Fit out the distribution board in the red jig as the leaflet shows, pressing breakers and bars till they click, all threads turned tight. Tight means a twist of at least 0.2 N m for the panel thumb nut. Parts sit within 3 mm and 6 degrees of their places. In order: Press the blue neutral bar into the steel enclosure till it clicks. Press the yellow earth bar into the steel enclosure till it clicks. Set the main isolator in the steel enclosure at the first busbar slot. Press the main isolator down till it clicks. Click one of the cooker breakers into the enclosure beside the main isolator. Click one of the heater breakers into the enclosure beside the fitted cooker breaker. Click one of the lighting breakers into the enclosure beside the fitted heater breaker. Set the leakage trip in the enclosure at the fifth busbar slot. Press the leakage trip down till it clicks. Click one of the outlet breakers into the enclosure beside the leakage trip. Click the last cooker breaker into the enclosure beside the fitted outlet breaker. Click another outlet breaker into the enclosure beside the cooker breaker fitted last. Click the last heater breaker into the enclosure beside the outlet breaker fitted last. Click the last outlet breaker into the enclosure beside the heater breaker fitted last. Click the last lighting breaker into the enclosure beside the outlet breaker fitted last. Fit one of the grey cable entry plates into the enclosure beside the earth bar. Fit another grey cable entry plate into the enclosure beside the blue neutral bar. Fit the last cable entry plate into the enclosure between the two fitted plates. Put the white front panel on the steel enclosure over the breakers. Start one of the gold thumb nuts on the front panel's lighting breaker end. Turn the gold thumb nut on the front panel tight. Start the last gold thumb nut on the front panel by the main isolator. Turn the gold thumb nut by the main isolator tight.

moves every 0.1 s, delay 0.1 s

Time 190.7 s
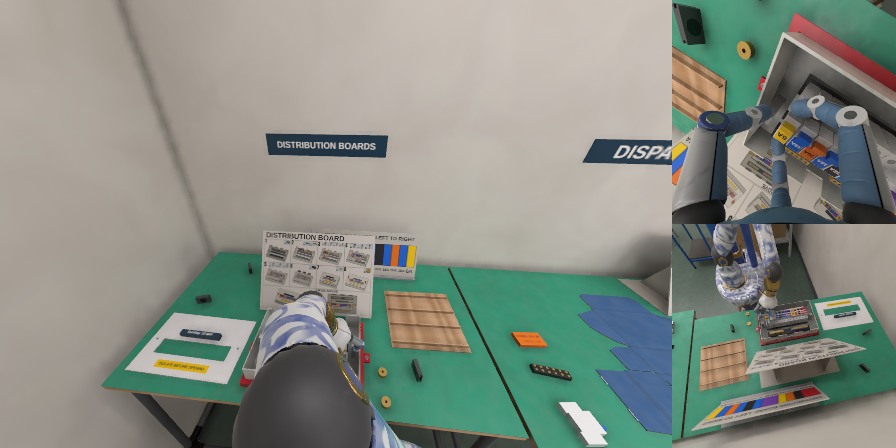C531 R506659343533592519406530518039t500476644i524503640m468509646e494551268

hold
R504506503i496505503m514499497
R504503503t500496501i499507504m511501498
R504501502t500490502i505510505m503505500
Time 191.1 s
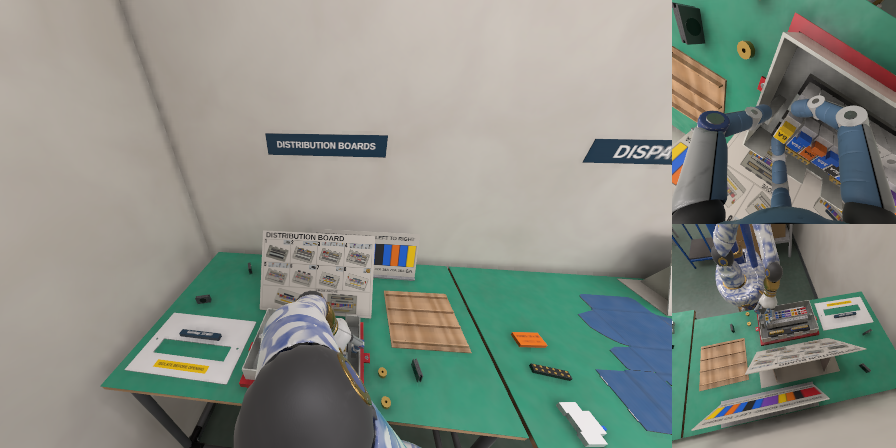C531 R506659343533592519406530518039t500476644i525504641m468510646e494551268

R503499501t500485502i510513505m497508500
R502499501t500488502i511513505m495507500
R501499501i511515505m496507500
R500493500i512514505m498504500
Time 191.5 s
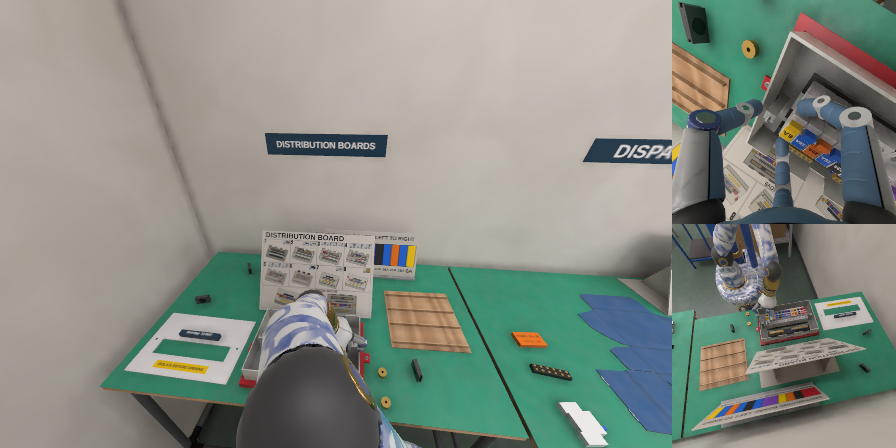C531 R507658343534592520406531518053t500463646i528509643m467517646e495550267

R500486500i513515504m500502500
R500478500i510513502
R500474500i500502500
R500477500i495497499
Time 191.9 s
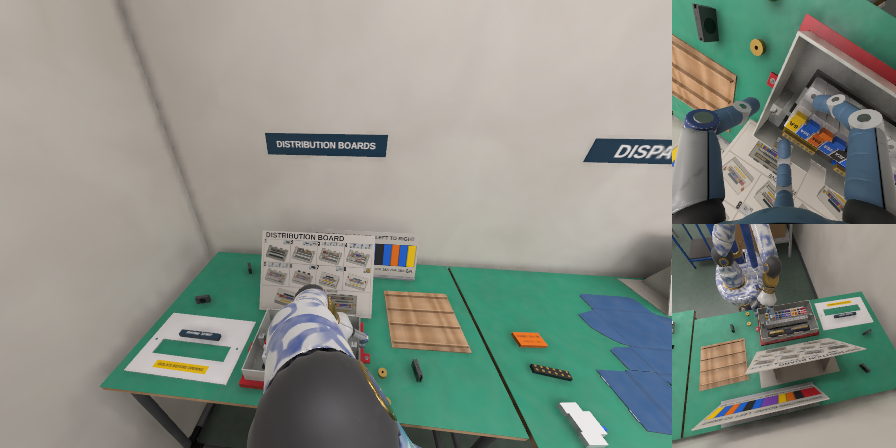C531 R507652343534592521406531517069t500460647i540524648m465520646e499548264

R500484500i494494499
R500492500
hold
hold
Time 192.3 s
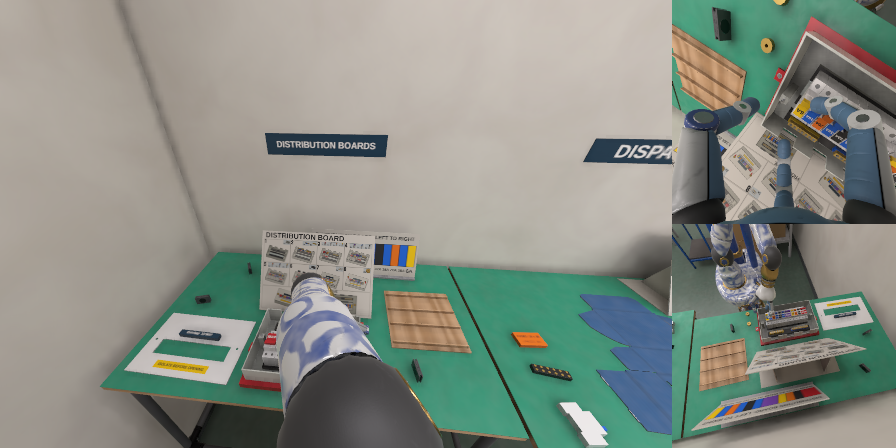C531 R507644343534592521406531517065t500460647i535521647m465520646e503545262

hold
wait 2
B500503500
B500507500
B500513500
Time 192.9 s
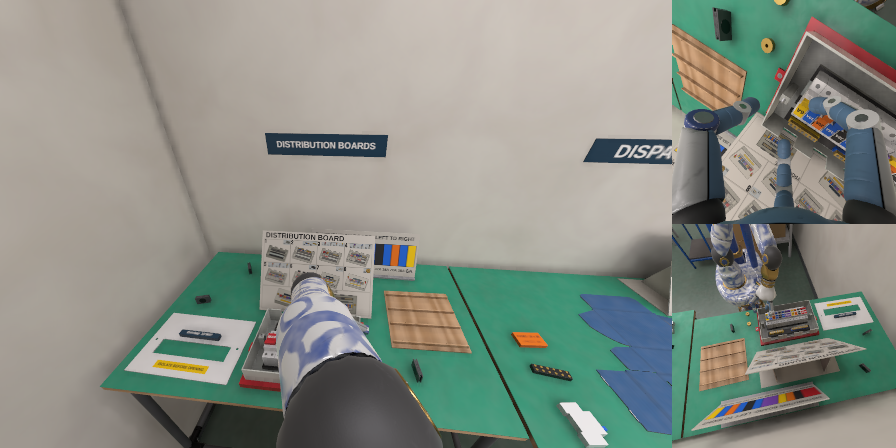C531 R507644343534592521407531518064t500460647i535520647m465520646e503546262

B500518499
B500523499
B500527499
B500531500
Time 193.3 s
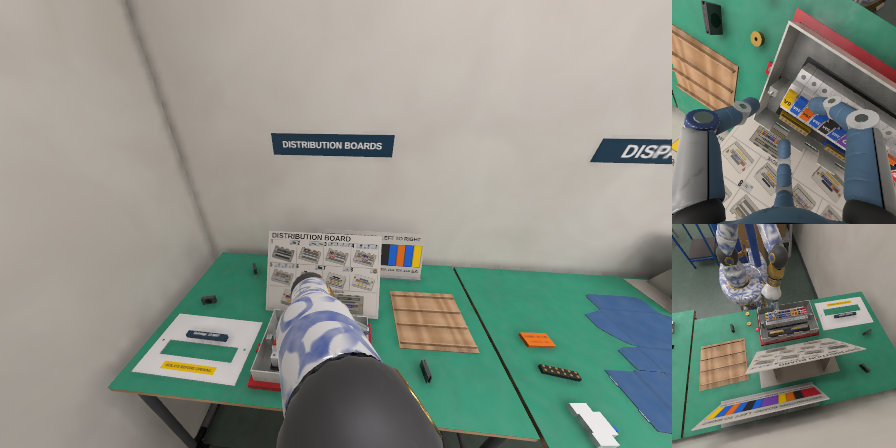C531 R507644343534592521407531518064t500460647i535520647m465520646e503546262

B500535499
B500539499
B500542499
B500545499
